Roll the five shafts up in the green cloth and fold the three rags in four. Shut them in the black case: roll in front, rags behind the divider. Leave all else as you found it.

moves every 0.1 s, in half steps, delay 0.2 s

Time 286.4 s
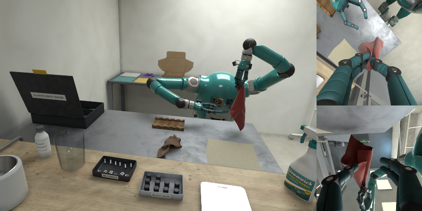C520 R597623567598510483517500599050t500466646i512533647m488533647e490598629 L625575553494600496587507548000t500506646i512495647m488494647e694552560

R507500502499500498500e499502498 L500500500499510498500
R501500502e500498500
hold
hold
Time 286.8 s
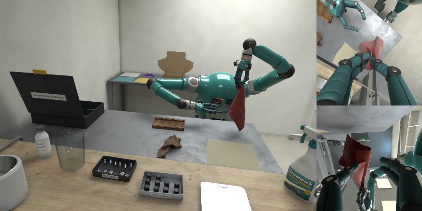C520 R599624567598509483517500599050t500466646i512533647m488533647e490599628 L625575553494600496592507539000t500506646i512495647m488494647e694553560

hold
hold
hold
hold
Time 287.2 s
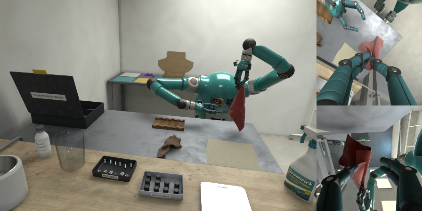C520 R599624568598509483517500599050t500466646i512533647m488533647e490598628 L625575553494600496592507539000t500506646i512495647m488494647e694553560

hold
R502502493504492502500t500509500i500491500m500492500
R505502486507484502500t500502500i500498500m500499500
R507502479510480503500t500506498i500496499m500496499
R508502478512478503500t500506500i500494500m500495500
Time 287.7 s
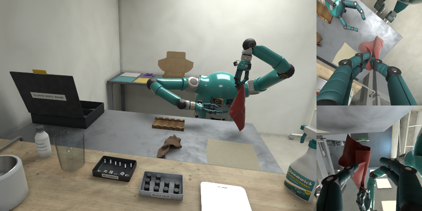C520 R599624567599510487513498599042t500470646i512529647m488530647e491599624 L625575553494600496592507539000t500506646i512495647m488494647e694553560

R508500478514474505500t500505500i500495500m500495500
R507502477514472505500t500504500i500495500m500496500
R510502474514470505500t500503500i500496500m500495500
R510504474515470506500i500498500m500498500
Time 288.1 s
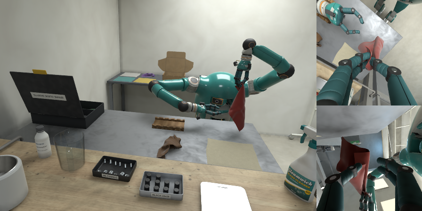C520 R601624563599512506495489599032t500475645i512524647m488525646e496601612 L625575553494600496592507539000t500506646i512495647m488494647e694553560

R510502474515470506500i500498500m500498500
R512502473517470505500t500502500i500498500m500499500
R512502473517468505500t500500501i500499500
R510504474514470505500t500499500m500499500
